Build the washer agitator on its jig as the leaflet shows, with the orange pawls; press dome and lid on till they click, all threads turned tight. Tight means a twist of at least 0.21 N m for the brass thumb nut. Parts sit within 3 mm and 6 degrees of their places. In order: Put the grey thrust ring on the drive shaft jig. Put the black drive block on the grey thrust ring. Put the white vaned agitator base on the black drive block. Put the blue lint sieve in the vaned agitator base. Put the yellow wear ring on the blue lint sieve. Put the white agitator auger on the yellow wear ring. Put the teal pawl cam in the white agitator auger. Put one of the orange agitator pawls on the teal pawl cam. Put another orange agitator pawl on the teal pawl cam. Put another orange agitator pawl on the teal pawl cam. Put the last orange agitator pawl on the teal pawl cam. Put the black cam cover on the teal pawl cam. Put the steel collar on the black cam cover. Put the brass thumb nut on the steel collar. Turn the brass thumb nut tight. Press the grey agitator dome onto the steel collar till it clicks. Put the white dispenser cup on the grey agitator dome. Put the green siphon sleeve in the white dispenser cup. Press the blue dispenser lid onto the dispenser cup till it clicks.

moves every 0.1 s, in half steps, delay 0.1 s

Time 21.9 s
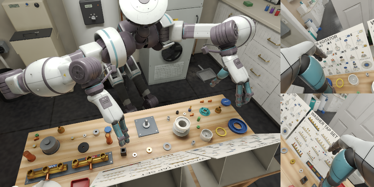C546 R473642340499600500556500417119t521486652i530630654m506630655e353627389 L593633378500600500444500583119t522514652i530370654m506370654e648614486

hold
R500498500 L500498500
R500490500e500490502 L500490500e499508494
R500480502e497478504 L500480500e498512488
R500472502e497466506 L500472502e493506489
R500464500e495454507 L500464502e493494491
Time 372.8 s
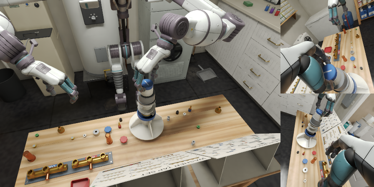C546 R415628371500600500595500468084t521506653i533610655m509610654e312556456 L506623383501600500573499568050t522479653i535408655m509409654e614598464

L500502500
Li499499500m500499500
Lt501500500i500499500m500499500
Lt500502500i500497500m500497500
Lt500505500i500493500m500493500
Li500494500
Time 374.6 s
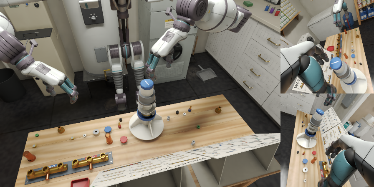C546 R415628371500600500595500468084t521506653i533610655m509610654e312556456 L526609391501600500573500569081t522493653i534391655m509391654e626590478

L605524535e553476605
L603526535502498500500
L603528535
L603528535
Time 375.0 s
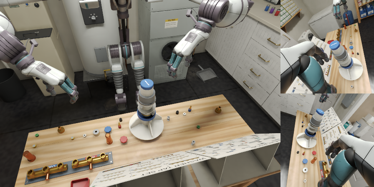C546 R415628371501600500595500468084t521506653i533610655m509610654e312556456 L546614397501600500572500570082t522493653i533391655m509391654e635586495

L605530535500498500500
L605530535
L603532535
L599530532502498500500
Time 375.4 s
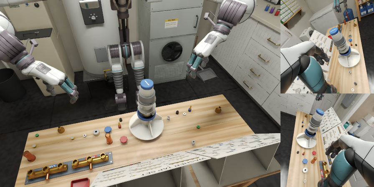C546 R415628371501600500595500468084t521506653i533610655m509610654e312556456 L571621406500600500571500570082t522493653i533391655m509391654e641577522

L593530531
L582528526
L559522518
L538514511
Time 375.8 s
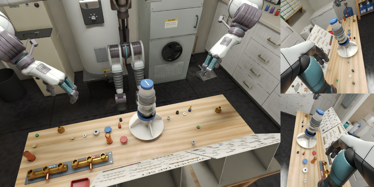C546 R415628371500600500595500468084t521506653i533610655m509610654e312556456 L588626411500600500571500571082t522493653i533391655m509391654e643570534

L517508506
hold
L500500498
hold
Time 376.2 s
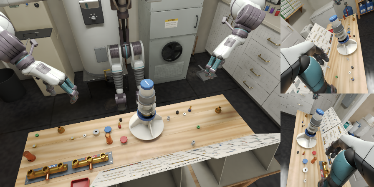C546 R415628371500600500595500468084t521506653i533610655m509610654e312556456 L590627412500600500571500571082t522493653i533391655m509391654e643570536

L500500500
hold
hold
hold
